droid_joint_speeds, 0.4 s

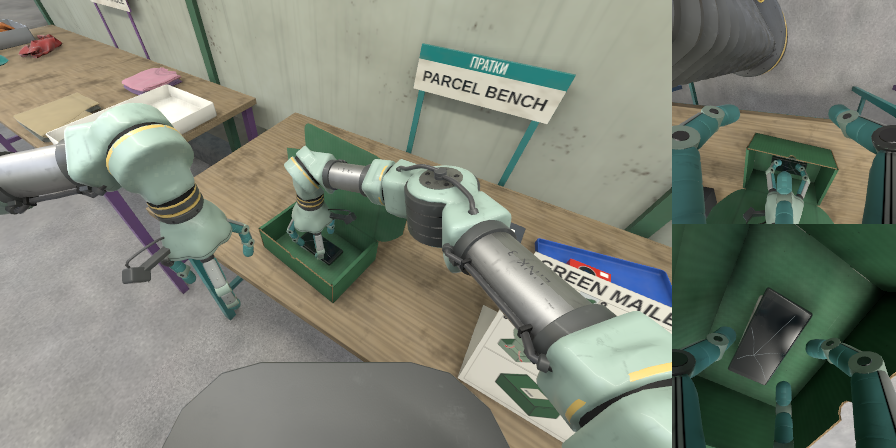R joints 79 -7 -103 47 -117 88 70, 576 57 57, 0 0 -100, -76 65 0, 71, tips 0 -62 147, 30 17 147, -30 17 147. L joints 86 49 -79 130 -121 113 134, 368 188 238, -5 -9 -99, 0 100 -9, 100, tips 0 58 147, 50 -29 147, -50 -28 147. Torso joints 427. Base. Head 0 48. Camera 106 2 660, 67 0 -75, 0 -100 0

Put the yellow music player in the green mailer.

[0.21, 0.49, 0.03, 1.06, -0.06, 0.17, 0.62, 0.50, 0.000, 0.000, 0.000, 0.000, 0.000, 0.000, 0.000, 0.000, 0.000, 0.00, 0.00, 0.00, 0.00, 0.00, 0.00, 0.00, 0.30, 0.000, 0.000, 0.000, 0.000, 0.000, 0.000, 0.000, 0.000, 0.000, 0.000, 0.000, 0.000, 0.000, 0.00, 0.00]
